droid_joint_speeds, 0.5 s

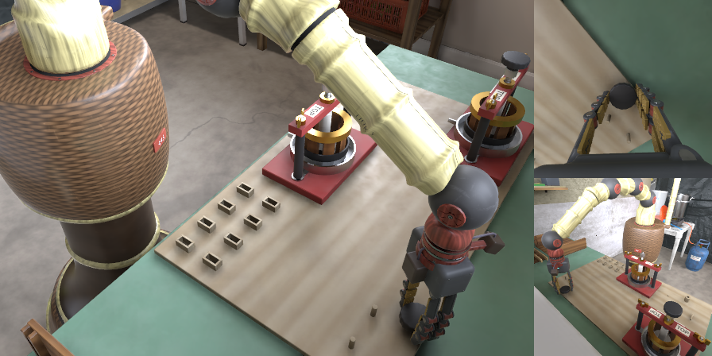R joints 21 66 16 41 0 56 128, 783 -287 800, 0 0 -100, 52 -86 0, 52. Torso joints 265. Camera 663 -780 1530, -19 70 -69, 96 26 0

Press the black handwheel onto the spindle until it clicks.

[-0.09, -0.48, 0.21, 0.43, 0.01, -0.17, 0.02, 0.68, 0.000]
